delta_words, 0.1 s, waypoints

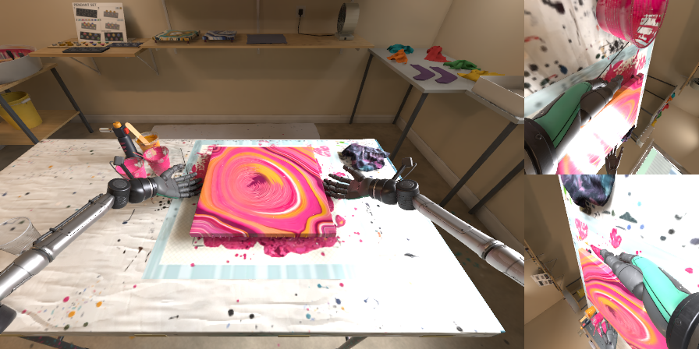R 228 480 530, -85 -14 52, 11 90 43, 15, tips 69 88 87, 30 114 118, 6 122 125, -18 111 121, -42 97 103. L -223 478 532, 85 -15 51, 11 -89 -44, 16, tips 69 -87 87, 30 -114 118, 6 -122 125, -18 -114 120, -43 -97 103. Base. Head 0 38. Camera 489, 0 68 73, 100 0 0

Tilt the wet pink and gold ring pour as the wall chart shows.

R left 2 down 1 tipaway 0 close 1t500500500i500499500m500500500r497509496 L away 1 tipaway 0 close 1t500500500i500502500m500500500r499498499l501501501 B500500500 E497500
